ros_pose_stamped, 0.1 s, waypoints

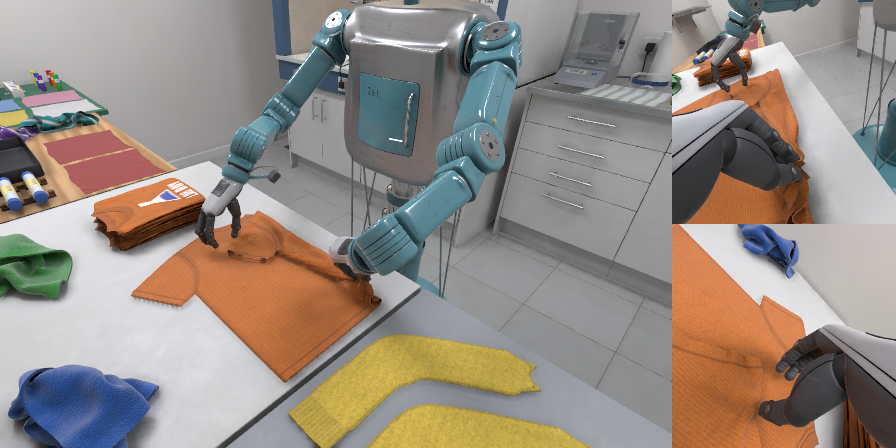R 616 -69 849, 5 1 -100, 100 8 5, 40, tips 15 19 125, 22 75 125, 4 75 125. L 501 260 876, -44 -8 -90, -17 99 0, 3, tips 14 -33 125, 21 -50 126, 5 -52 126. Base. Camera 941 654 1364, -58 -61 -54, -72 69 0
right_pose: {position: {x: 0.6162, y: -0.0688, z: 0.8495}, orientation: {x: 0.677, y: 0.735, z: 0.020, w: 0.016}}
right_gripper: {position: 0.0403}
right_thumb: {thumb_x: 0.0155, thumb_y: 0.0193, thumb_z: 0.1248}
right_index: {index_x: 0.0215, index_y: 0.0747, index_z: 0.1254}
right_middle: {middle_x: 0.0041, middle_y: 0.0746, middle_z: 0.1251}
left_pose: {position: {x: 0.5013, y: 0.2601, z: 0.8757}, orientation: {x: 0.084, y: -0.970, z: 0.021, w: 0.227}}
left_gripper: {position: 0.0028}
left_thumb: {thumb_x: 0.0138, thumb_y: -0.0334, thumb_z: 0.1255}
left_index: {index_x: 0.0210, index_y: -0.0501, index_z: 0.1255}
left_middle: {middle_x: 0.0046, middle_y: -0.0524, middle_z: 0.1258}
base: {forward: 0.0000, left: 0.0000, turn_left: 0.000}

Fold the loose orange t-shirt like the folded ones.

right_pose: {position: {x: 0.6211, y: -0.0676, z: 0.8496}, orientation: {x: 0.677, y: 0.735, z: 0.037, w: 0.032}}
right_gripper: {position: 0.0405}
right_thumb: {thumb_x: 0.0152, thumb_y: 0.0189, thumb_z: 0.1247}
right_index: {index_x: 0.0213, index_y: 0.0746, index_z: 0.1253}
right_middle: {middle_x: 0.0036, middle_y: 0.0745, middle_z: 0.1258}
left_pose: {position: {x: 0.5005, y: 0.2604, z: 0.8757}, orientation: {x: 0.083, y: -0.970, z: 0.021, w: 0.229}}
left_gripper: {position: 0.0000}
left_thumb: {thumb_x: 0.0160, thumb_y: -0.0491, thumb_z: 0.1212}
left_index: {index_x: 0.0202, index_y: -0.0431, index_z: 0.1227}
left_middle: {middle_x: 0.0048, middle_y: -0.0482, middle_z: 0.1238}
base: {forward: -0.0001, left: 0.0004, turn_left: 0.000}
